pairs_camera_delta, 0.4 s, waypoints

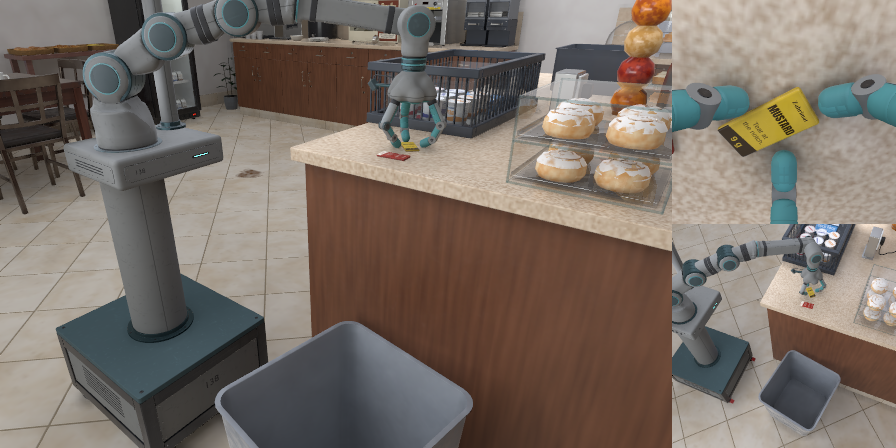R 188 -209 1208, 1 91 42, 83 -24 50, 57, tips 0 -39 168, 33 19 168, -33 19 168. Camera 1237, -1 -91 -42

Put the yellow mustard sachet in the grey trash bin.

position x=+0 y=+11 z=+5 rotation rx=+0.0 ry=+0.1 rz=-0.2 grip=-10 thumb thumb_x=+0 thumb_y=+4 thumb_z=-2 index index_x=-6 index_y=-3 index_z=-3 middle middle_x=+6 middle_y=-4 middle_z=-3
